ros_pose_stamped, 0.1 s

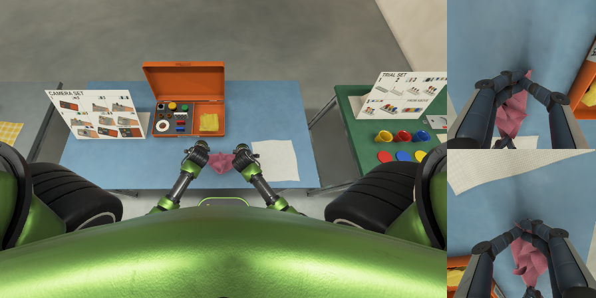R 379 -91 56, 6 0 -100, -99 12 -6, 0, tips 0 -7 143, 12 6 145, -12 5 145. L 396 108 57, 7 -1 -100, 100 3 7, 0, tips 0 5 142, 12 -5 145, -12 -3 144. Base. Head 0 69. Camera 88 0 953, 36 0 -93, 0 -100 0
right_pose: {position: {x: 0.3788, y: -0.0914, z: 0.0558}, orientation: {x: -0.664, y: 0.747, z: -0.022, w: 0.023}}
right_gripper: {position: 0.0000}
right_thumb: {thumb_x: 0.0000, thumb_y: -0.0070, thumb_z: 0.1427}
right_index: {index_x: 0.0115, index_y: 0.0056, index_z: 0.1448}
right_middle: {middle_x: -0.0115, middle_y: 0.0051, middle_z: 0.1450}
left_pose: {position: {x: 0.3958, y: 0.1080, z: 0.0569}, orientation: {x: 0.697, y: 0.716, z: 0.021, w: 0.027}}
left_gripper: {position: 0.0000}
left_thumb: {thumb_x: 0.0000, thumb_y: 0.0048, thumb_z: 0.1422}
left_index: {index_x: 0.0115, index_y: -0.0048, index_z: 0.1447}
left_middle: {middle_x: -0.0115, middle_y: -0.0029, middle_z: 0.1441}
base: {forward: 0.0000, left: 0.0000, turn_left: 0.000}
head: {pan: 0.000, tilt: 1.199}

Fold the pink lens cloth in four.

right_pose: {position: {x: 0.3806, y: -0.0923, z: 0.0567}, orientation: {x: -0.662, y: 0.749, z: -0.024, w: 0.024}}
right_gripper: {position: 0.0002}
right_thumb: {thumb_x: 0.0000, thumb_y: -0.0002, thumb_z: 0.1397}
right_index: {index_x: 0.0115, index_y: 0.0004, index_z: 0.1427}
right_middle: {middle_x: -0.0115, middle_y: 0.0000, middle_z: 0.1424}
left_pose: {position: {x: 0.3963, y: 0.1093, z: 0.0575}, orientation: {x: 0.694, y: 0.719, z: 0.023, w: 0.028}}
left_thumb: {thumb_x: 0.0000, thumb_y: -0.0005, thumb_z: 0.1401}
left_index: {index_x: 0.0115, index_y: 0.0004, index_z: 0.1427}
left_middle: {middle_x: -0.0115, middle_y: 0.0014, middle_z: 0.1422}
base: {forward: 0.0000, left: -0.0001, turn_left: 0.000}
head: {pan: 0.000, tilt: 1.197}
